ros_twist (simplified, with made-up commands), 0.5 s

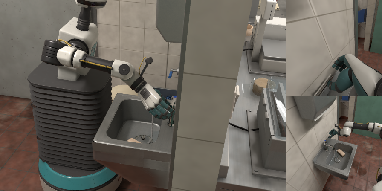R 609 -493 271, 72 30 -63, 37 -93 -1, 45, tips 12 16 125, 21 76 125, 4 76 125, -13 77 122, -27 79 109. Camera 712 -1674 1059, -15 84 -53, 98 20 3

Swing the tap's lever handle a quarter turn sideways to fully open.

twist: {linear: {x: 0.001, y: 0.001, z: 0.000}, angular: {x: 0.00, y: 0.00, z: 0.00}}
gripper: {position: 0.030}
thumb: {thumb_x: 0.006, thumb_y: 0.003, thumb_z: -0.001}
index: {index_x: 0.000, index_y: 0.000, index_z: 0.000}
middle: {middle_x: 0.000, middle_y: 0.000, middle_z: 0.000}
ring: {ring_x: 0.000, ring_y: 0.000, ring_z: 0.000}
little: {little_x: 0.000, little_y: 0.000, little_z: 0.000}
